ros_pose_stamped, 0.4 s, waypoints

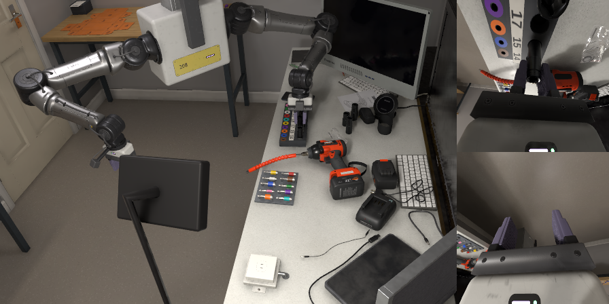R 310 -441 169, 0 0 -100, -84 -55 0, 64. L 394 273 100, 16 -14 -98, 67 75 0, 22. Base. Camera 1524 -594 1091, -71 33 -62, 50 86 -12
right_pose: {position: {x: 0.3102, y: -0.4407, z: 0.1691}, orientation: {x: -0.879, y: 0.477, z: 0.001, w: 0.001}}
right_gripper: {position: 0.0638}
left_pose: {position: {x: 0.3939, y: 0.2731, z: 0.0996}, orientation: {x: 0.354, y: 0.929, z: -0.038, w: 0.102}}
left_gripper: {position: 0.0224}
base: {forward: 0.0000, left: 0.0000, turn_left: 0.000}

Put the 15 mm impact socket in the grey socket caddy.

right_pose: {position: {x: 0.3103, y: -0.4407, z: 0.1691}, orientation: {x: -0.879, y: 0.477, z: 0.001, w: 0.001}}
left_pose: {position: {x: 0.3939, y: 0.2733, z: 0.0889}, orientation: {x: 0.354, y: 0.929, z: -0.037, w: 0.101}}
left_gripper: {position: 0.0088}
base: {forward: 0.0001, left: -0.0001, turn_left: 0.000}
